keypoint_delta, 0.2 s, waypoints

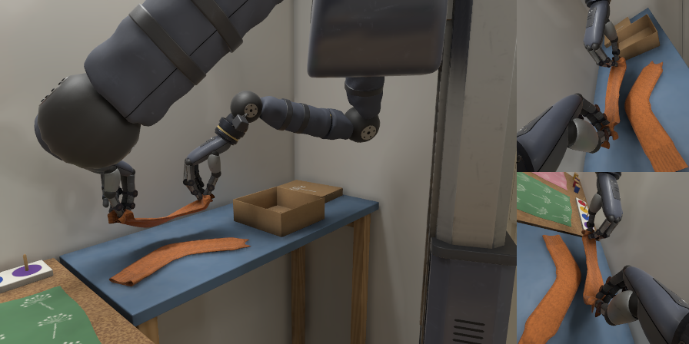R -132 248 875, 0 100 0, -100 0 -9, 0, tips 16 42 122, 21 57 125, 4 56 124, -12 52 122, -28 54 109. L -283 248 756, 0 100 0, -32 0 -95, 0, tips 16 -43 122, 21 -57 125, 4 -56 124, -12 -52 122, -28 -54 109. Base. Camera 357, -1 22 97, 100 3 0

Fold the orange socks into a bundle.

R503507496t501510496i499491497m500498499r500501500l500501500 L503507495t501490496i499509497m500502499r500500500l500500500 B500500500
